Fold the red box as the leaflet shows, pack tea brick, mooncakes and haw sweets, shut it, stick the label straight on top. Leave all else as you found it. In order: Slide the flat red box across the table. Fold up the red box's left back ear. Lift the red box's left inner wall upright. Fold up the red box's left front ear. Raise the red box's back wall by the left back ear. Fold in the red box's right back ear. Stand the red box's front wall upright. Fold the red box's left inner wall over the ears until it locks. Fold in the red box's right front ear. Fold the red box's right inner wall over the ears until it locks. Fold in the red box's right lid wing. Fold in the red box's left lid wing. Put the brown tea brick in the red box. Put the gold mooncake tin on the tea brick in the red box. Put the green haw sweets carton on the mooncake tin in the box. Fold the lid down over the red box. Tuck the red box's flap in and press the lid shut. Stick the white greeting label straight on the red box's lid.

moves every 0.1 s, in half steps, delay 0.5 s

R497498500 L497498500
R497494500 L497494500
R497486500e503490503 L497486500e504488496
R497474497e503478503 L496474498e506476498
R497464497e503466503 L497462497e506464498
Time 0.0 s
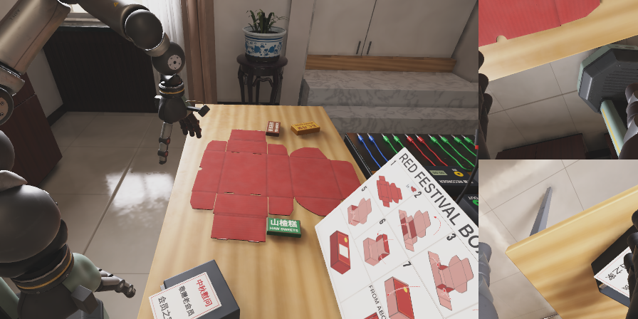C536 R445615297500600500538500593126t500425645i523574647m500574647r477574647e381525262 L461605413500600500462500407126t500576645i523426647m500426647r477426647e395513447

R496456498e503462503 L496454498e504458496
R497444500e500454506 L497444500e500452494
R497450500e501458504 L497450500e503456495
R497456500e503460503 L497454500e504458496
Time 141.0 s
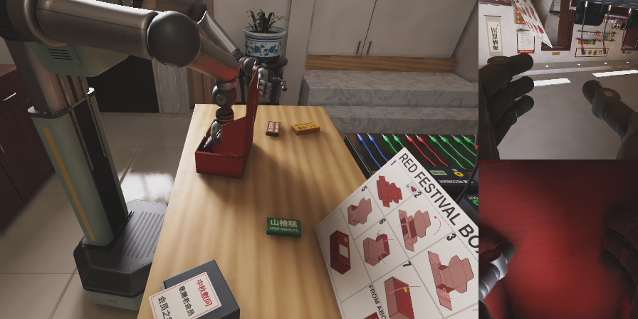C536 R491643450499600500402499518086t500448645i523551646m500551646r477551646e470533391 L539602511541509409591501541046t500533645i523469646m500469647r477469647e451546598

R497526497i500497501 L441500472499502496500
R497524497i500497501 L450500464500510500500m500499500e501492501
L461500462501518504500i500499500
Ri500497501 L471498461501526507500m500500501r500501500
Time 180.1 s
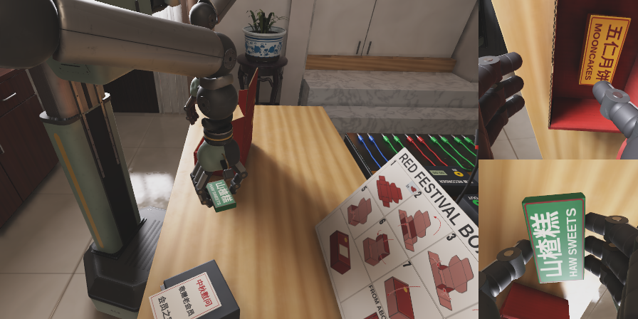C536 R490613372500600500405500468045t500468644i523531647m500531647r477531647e440514326 L475611463500600500598500482066t500543645i523459647m500459647r477459646e508501516

R458498497500536500500
R458498497500536500500e474496488
R456498496500536500500e474486491
R459496496500536500500e475492493
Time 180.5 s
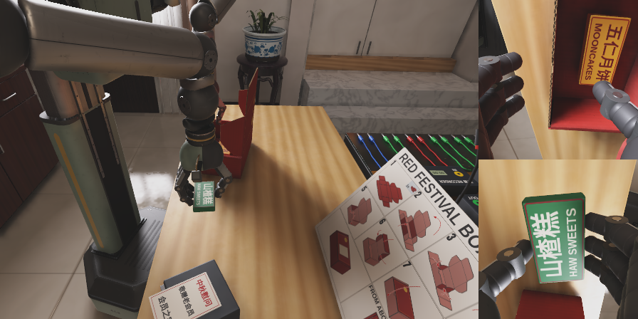C536 R481613371500600500400500495045t500468644i523531647m500531647r477531647e434515322 L475611463500600500598500482066t500543645i523459647m500459647r477459646e508501516

R460496498500534500500e474502491
R475496498500520500500
R490498501
hold
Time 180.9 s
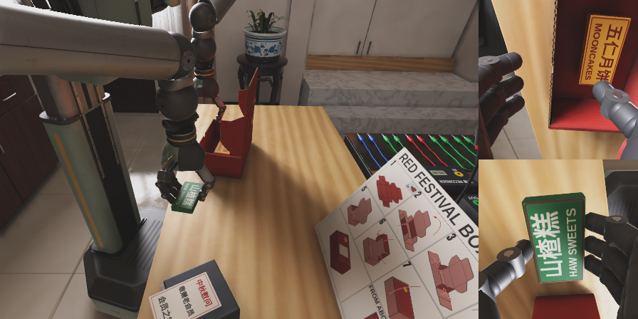C536 R472612370500600500403500523045t500468644i523531647m500531647r477531647e427515319 L475611463500600500598500482066t500543645i523459647m500459647r477459646e508501516

hold
hold
B500500501
B494502510
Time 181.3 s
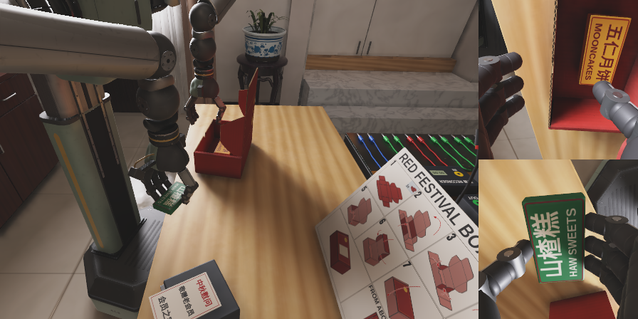C536 R465612369500600500410500544045t500468644i523531647m500531647r477531647e421514317 L475611463500600500598500482066t500543645i523459647m500459647r477459646e508501516

B483506527
B472510544
B464512556
B461513560
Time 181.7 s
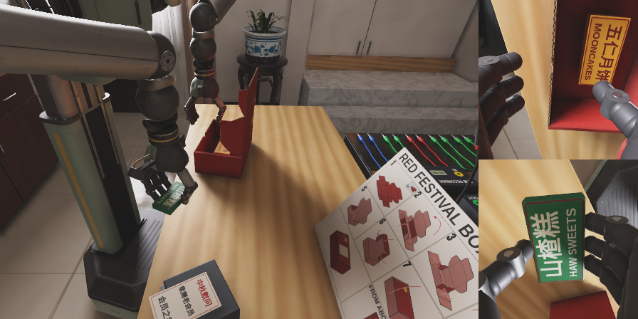C536 R465612369500600500410500544045t500468644i523531647m500531647r477531647e421514317 L475611463500600500598500482066t500543645i523459647m500459647r477459646e508501516

B463512558
B470510549
B480507533
B491503515
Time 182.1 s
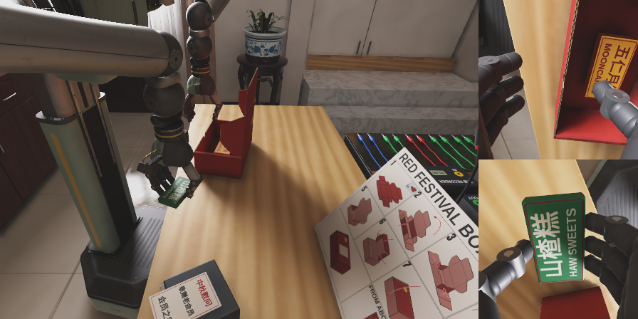C536 R466613377500600501407500537045t500468644i523531647m500531647r477531647e426514323 L469611472499600501599501489066t500543645i523459647m500459647r477459646e498501528

hold
hold
hold
hold
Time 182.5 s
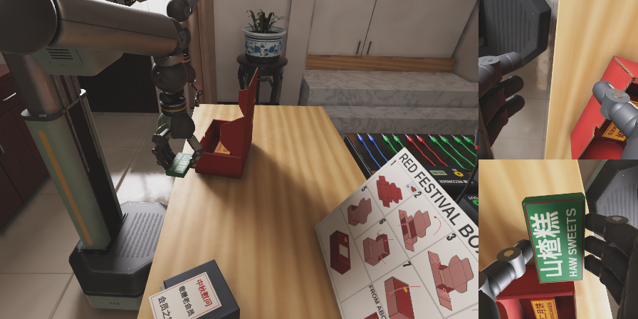C536 R463611402500600500402501520045t500468644i523531647m500531647r477531647e435514340 L450611496500600500600500506066t500543645i523459647m500459647r477459646e471501554

hold
hold
hold
Rt500509499i500494499
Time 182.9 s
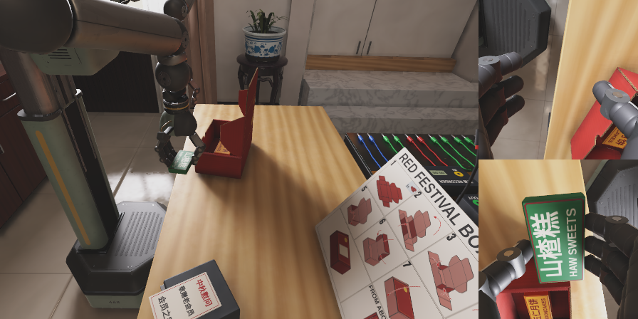C536 R464612404500600500402500518045t500468644i523531647m500531647r477531647e436514342 L449611497500600500600500509066t500543645i523459647m500459647r477459646e466501557

hold
R498498504 L500498503497500500500t500499500i500501500m500501500r500501500
R504498531 L522492515483502499500t500497500e470494569
R512500564 L549486529466502498500t500499500e436506639
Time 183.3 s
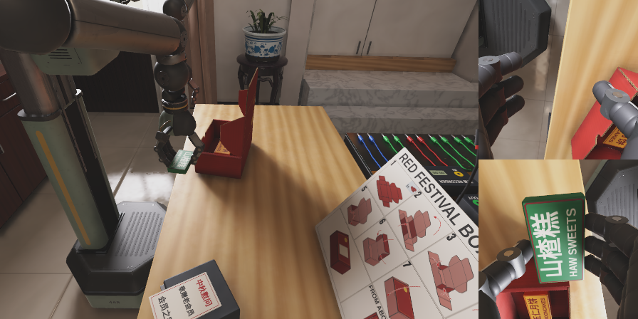C536 R464612404500600500402500518045t500468644i523531647m500531647r477531647e436514342 L448611498500600500600500509066t500543645i523459647m500459647r477459646e466501557

R516500587 L566482541456502499500e406524671
R519500600500502500500 L578480546448504498500t500496500i500502500m500502500r500502500e382544668
R519502600 L582478542444504497500t500499500i500501500m500501500r500501500e378562640
R520502598 L581478540444504497500t500496500i500504500m500504500r500504500
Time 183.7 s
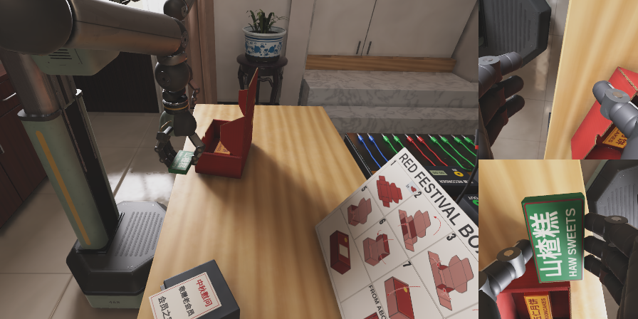C536 R464612404500600500402500518045t500468645i523530647m500531647r477531647e436514342 L448611498500600499600500509065t500543645i523459647m500459647r477459646e466501558

R524504594 L581480540444504497500t500495500i500505500m500505500r500505500
R536508586 L581480540446504497500i500505500m500505500r500505500
R550512581 L584480541446502497500t500495500i500505500m500505500r500505500
R559516576 L585480539444502497500t500496500i500505500m500505500r500505500
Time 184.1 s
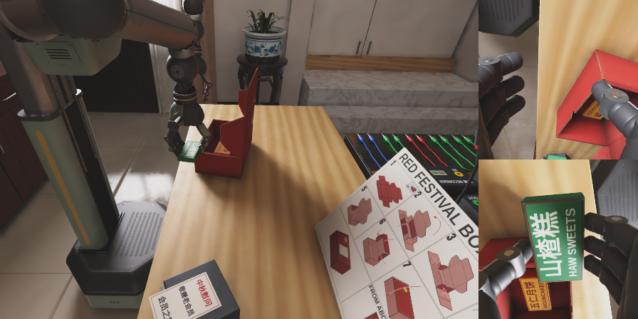C536 R468613421500600500402500518045t500468645i523530647m500531647r477531647e451512356 L462607504500595469600502506063t500541645i523460647m500460647r477460646e447506591

R561524569e529512581 L584480538444504497500i500502500m500502500r500502500
R559538557 L581480538444504497500t500499500
R546546540 L562484528455502497500t500496500i500503500m500503500r500503500
R523548517 L529492512477500499500i500502500m500502500r500502500
